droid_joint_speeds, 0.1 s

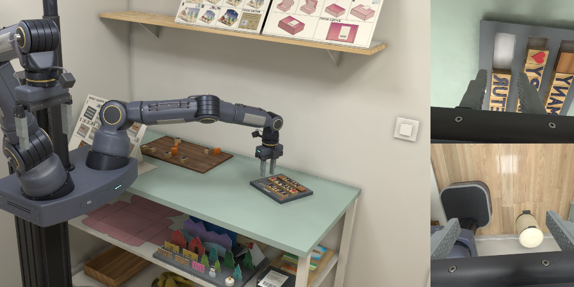R joints 12 6 3 65 -21 105 -15, 388 -402 500, 0 0 -100, 0 -100 0, 110. L joints 19 74 -75 44 59 74 94, 516 597 74, 0 0 -100, 43 91 0, 38. Torso joints 580. Base. Camera 1218 -1094 892, -46 81 -36, 86 51 5

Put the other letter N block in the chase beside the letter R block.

[0.00, 0.00, 0.00, 0.01, 0.00, -0.01, 0.00, 0.00, 0.07, -0.12, -0.28, 0.69, 0.34, -0.09, -0.63, 0.66, 0.003, 0.000, 0.000, 0.00]
